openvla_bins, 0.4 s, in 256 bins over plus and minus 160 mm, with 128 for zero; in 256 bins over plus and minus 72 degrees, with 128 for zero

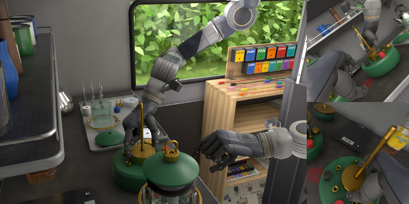R -30 135 760, 15 98 13, -88 19 -43, 41, tips 16 10 125, 16 87 126, 6 45 63, -10 43 56, -22 42 51. L 133 152 694, -64 68 36, 77 62 19, 29, tips 15 -16 124, 15 -77 125, 6 -44 74, -10 -40 66, -21 -39 59. Base. Camera 503, 0 -92 -40

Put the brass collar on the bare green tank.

128 130 129 128 128 128 69 128 128 128 128 128 128 128 128 128 128 128 128 128 128 128 128 128 128 128 128 128 76 128 128 128 128 128 128 128 128 128 128 128 128 128 128 128 128 128 128
